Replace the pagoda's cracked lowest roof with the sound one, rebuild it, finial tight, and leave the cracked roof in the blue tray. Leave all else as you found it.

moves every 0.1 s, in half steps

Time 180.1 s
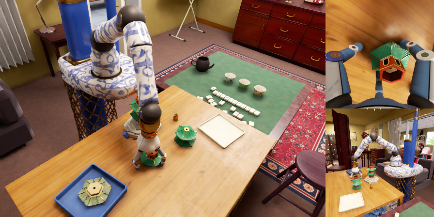C542 R496690383497600496568505573097t500449647i553527646m447526646e478569439

R503502503
R503502503
R503502503
hold
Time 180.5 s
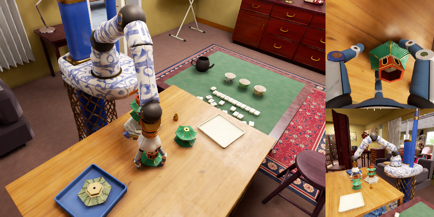C542 R496690384497600496568505573094t500451647i553524647m448524647e479569439

hold
Ri483497500
R499498502
R500478500501500498500
R500450500503500497500
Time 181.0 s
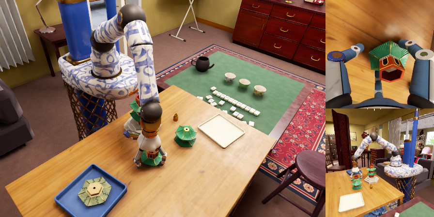C542 R497689384497600496568505573093t500451647i553524647m448523647e478567440

R498416499503500497500
R498394499506500496500e475446532
R498384499506498496500
R500382500506496496500
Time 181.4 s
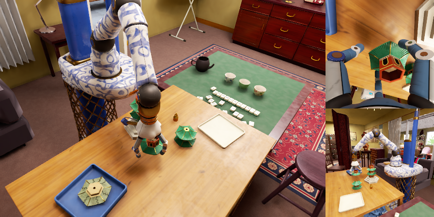C542 R496669384500600499568501574093t500451647i553524647m448523647e473557446

R499382502503494497500
R499382504503492499500
R500384506502490501500
R500386506502488501500
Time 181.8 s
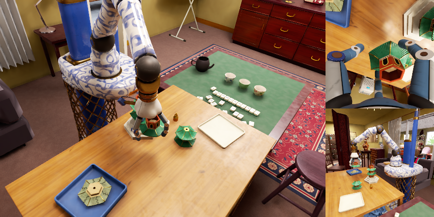C542 R496647385502600500564499576093t500451647i553524647m448523647e466548453

R500384506502488501500
R500384506502490501500
R499384510502490501500
R496388518500488500500
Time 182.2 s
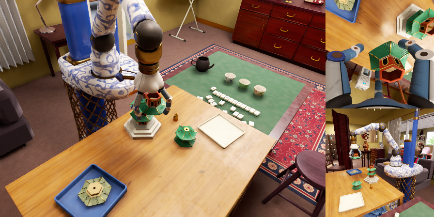C542 R496620387501600501557498582093t500451647i553524647m448523647e462542459

R488404542500488500500
R482426570502488501500
R475456595502488501500
R471480608502490501500
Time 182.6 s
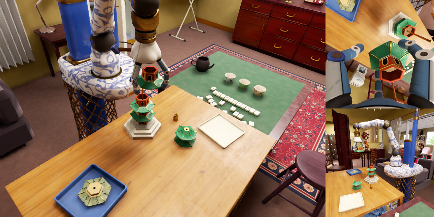C542 R493604400501600501550499587093t500451647i553524647m448523647e454535471

R469496614502492501500
R469502610502492501500
R474508594502492501500
R480514575502494501500
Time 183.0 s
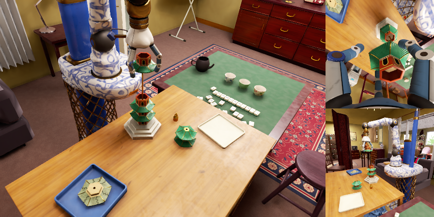C542 R486604422502600500545499589093t500451647i553524647m448523647e441529489

R488524544
R496530518
R501524504
hold
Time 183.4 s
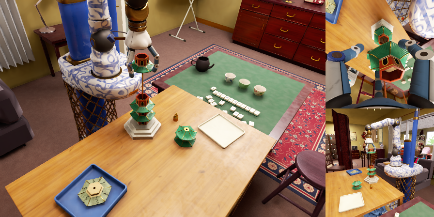C542 R485609428501600501544498590093t500451647i553524647m448523647e439529492

hold
hold
hold
hold
R499502497
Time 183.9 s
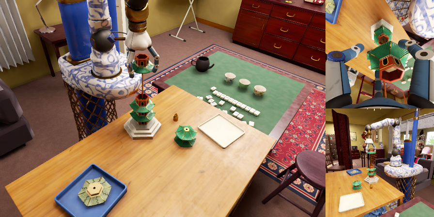C542 R485609428501600501544498590093t500451647i553524647m448523647e439529492

R499508497
R499512497
R498512499
R500512500
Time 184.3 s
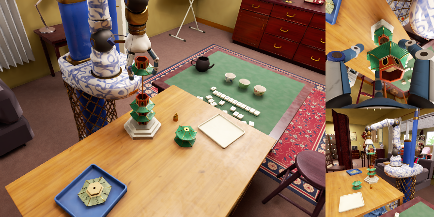C542 R485612427501600501544498590093t500451647i553524647m448523647e439529492

R500514500
R500518500
R500522500
R498526499
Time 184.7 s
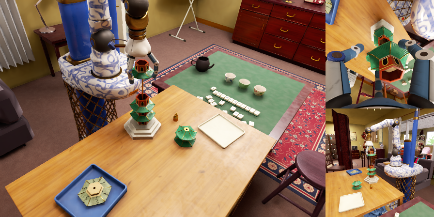C542 R485616427501600501544498590093t500451647i553524647m448523647e440529491

R499530497
R499534497508502496500
R499538497515502492500
R499542497520500490500
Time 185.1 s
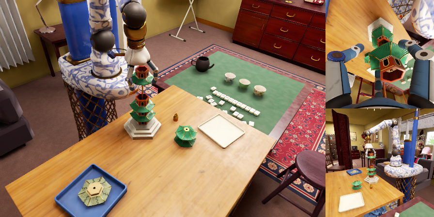C542 R485624427505600509544490589093t500451647i552524647m448523647e442530487

R499544497523500488500
R497544495525500487500
R497544495525500487500
R497548497525500487500
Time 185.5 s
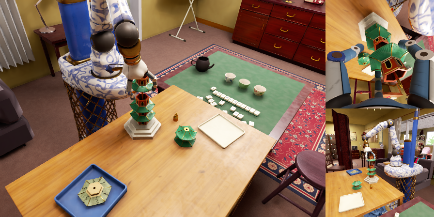C542 R485633427513596526542471586093t500451647i552524647m448523647e448532477

R499548497523500487500
R499546497
R498540499e519512479
R499532502495500503500
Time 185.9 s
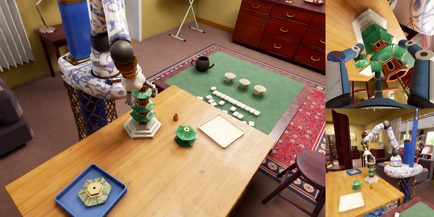C542 R485642427517593533541462583093t500451647i552524647m448523647e453536468

R500526500490500505500
R498518499490500505500
R500512500
R500510500
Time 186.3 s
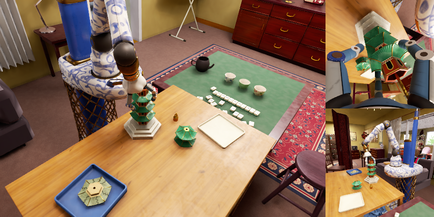C542 R485646427515595529542468585093t500451647i552524647m448523647e454536469

R500510500
R500506500
hold
hold
R499502497t500498500i487496500m513496500
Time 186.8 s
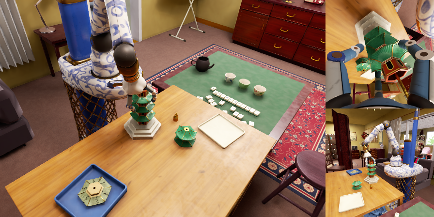C542 R485647427515595529542468585093t500451647i552524647m448524647e454536468

R497502495t500491500i495501501m505501501
R496504492t500483500i505507501m495507501
R494504492t500482500i508508500m492508500
R496502492t500488499i507509499m492509499
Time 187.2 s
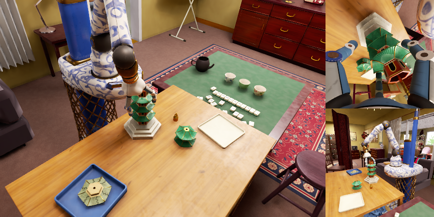C542 R484648426515595529542468585115t500434647i558531647m442530647e455536467

R497498495i504505499m496506499
R496482492
R492468485
R480470458495500503500
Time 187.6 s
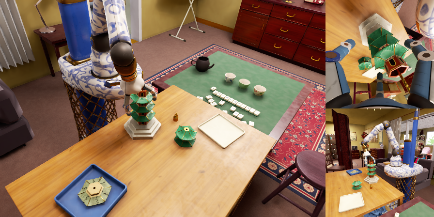C542 R483644423515595528542468585122t500431646i560535647m440535647e454536468

R466484430490500505500
R459492411482500509500
R463492406477500512500
R503492413477500512500
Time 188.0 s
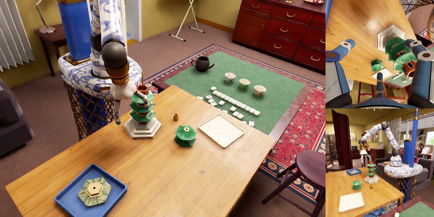C542 R475641404508598516543482588123t500431646i560535647m440535647e454538463

R543494419482500509500
R575496430487500506500
R587498438491502503500
R596502449491502501500
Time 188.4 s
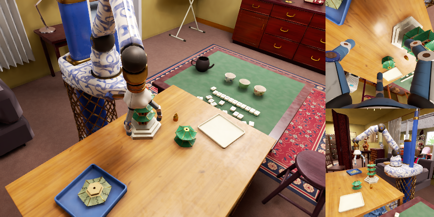C542 R490641390504600508545491589123t500431646i560535647m440535647e462544456

R598510463493500502500t500502500i498499500m502498500
R596522495491500503500t500505501i495497501m505497501e556530497
R594534528491500503500t500502500i498499500m502499500e553516517
R588540552491502503500t500504501i496497501m505497501e548508528
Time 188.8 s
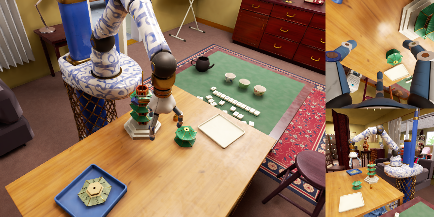C542 R510646391501600503545497589116t500434647i557533647m443533647e473551454

R583542556491502503500t500499500i501501500m499500500e543508529
R580544558493500502500e545512531
R580546559493500502500
R573552553493500502500
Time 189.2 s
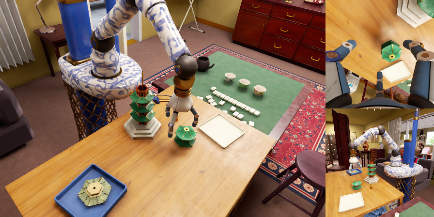C542 R527655403499600497545503589117t500433647i557533647m443533647e483553461

R562558543493500502500
R539554528
R518544514
R503526503500500500500
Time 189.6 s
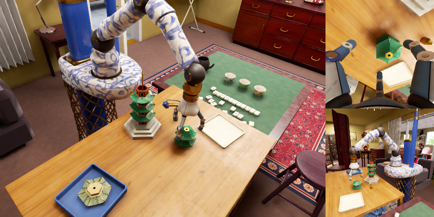C542 R534665408498600495546505589117t500433647i558533647m442533647e490558462

hold
R500500500
hold
R500502500
R502518501
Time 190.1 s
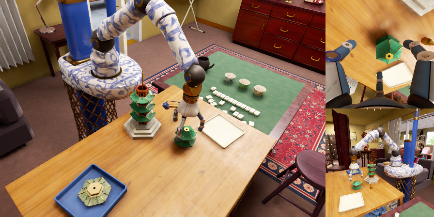C542 R534667408498600495545505589117t500433647i558533647m442533647e491559462

R502534501500498500500
R502550501
R500556500
R500560500
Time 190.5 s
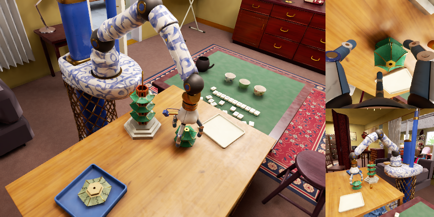C542 R534677408498600495545505589117t500433647i558534647m442533647e493564460

R500558500
R500554500
R498548499
R500534500
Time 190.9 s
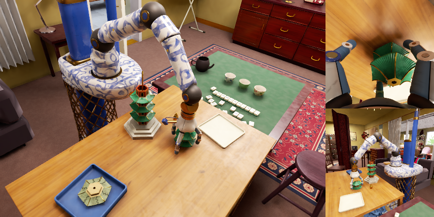C542 R534688408498600495545505589117t500433647i558534647m442533647e496570457

R500520500t500503500i499499500m501500500
R500508500t500509500i494496500m506497500
R498502499t500512500i491495500m509495500
Ri491495500m510495500
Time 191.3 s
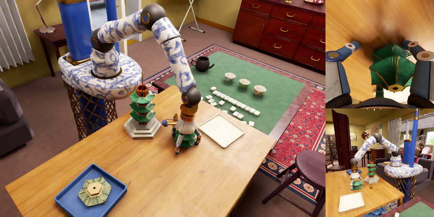C542 R534690408498600495545505589104t500443647i553531647m447531647e497571456

R500502500t500506500i490494500m510494500
Rt500503500i496497500m500501500
Rt500503500i501501500m499501500
R500502500t500505500i501501500
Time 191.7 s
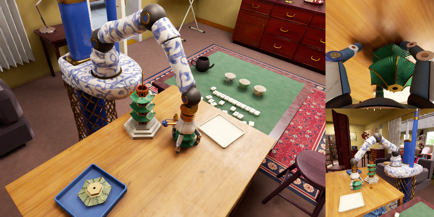C542 R534690408498600495545505589099t500448647i552529646m448530646e497571456

Rt500496500i496498500m505498500
R501502504t500499500i490495500m510494500
R503502505t500503500i484492500m516491500
R503502505t500507500i483491500m517491500
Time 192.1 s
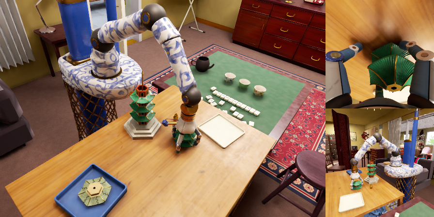C542 R535690408498600495545505589094t500449647i551526646m449526646e497571456

R503502505
R503502505
R503502505
hold
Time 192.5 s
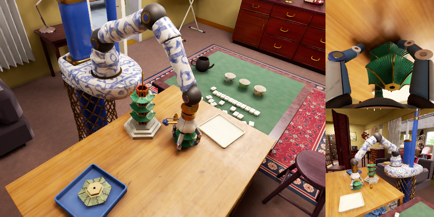C542 R535690409498600495545505589089t500453647i551522647m450523647e497571457

hold
hold
R499480502e499488510
R499454502503498499500e489474513
R500424500505500497500
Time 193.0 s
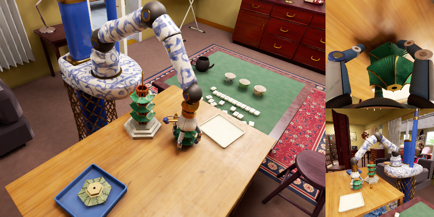C542 R535686410499600496544504590089t500453647i550522647m450522647e496569458

R497402497505500497500m516497499
R496390499505500497500
R495390503507500498500
R493392502
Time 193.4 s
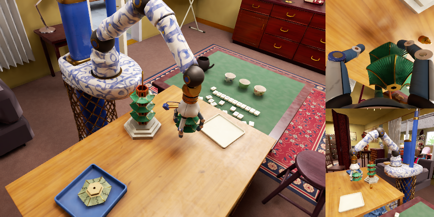C542 R535665410501600500545500590089t500453647i551522647m450522647e488558461

R487392502
R484392505
R481392506
R481392506502498501500e466462527
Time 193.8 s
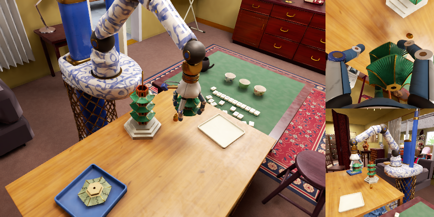C542 R531642411501600500544499590089t500453647i551522647m450522647e480548466

R481394506e469468526
R483394507e469472524
R480394508
R471398512
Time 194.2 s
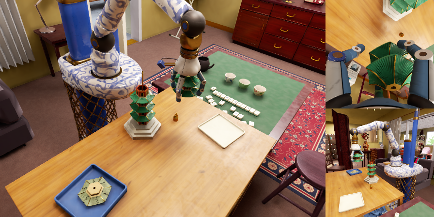C542 R527620412501600501544499590089t500453647i551522647m450522647e473542471

R455408517
R433428525
R414452531
R404476536
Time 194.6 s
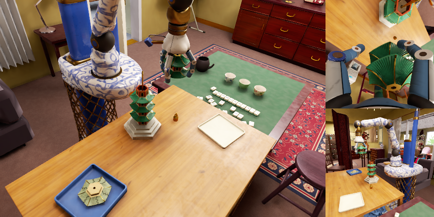C542 R517606416501600501544499590089t500453647i551522647m450522647e461535478

R400492537
R397500538
R400502537
R414508531
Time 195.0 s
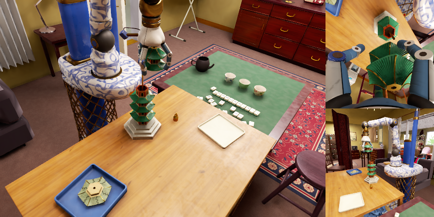C542 R494604425502600501544499590089t500453647i551522647m450522647e444530488

R436516523502498501500
R464524514
R487528506
R497520501
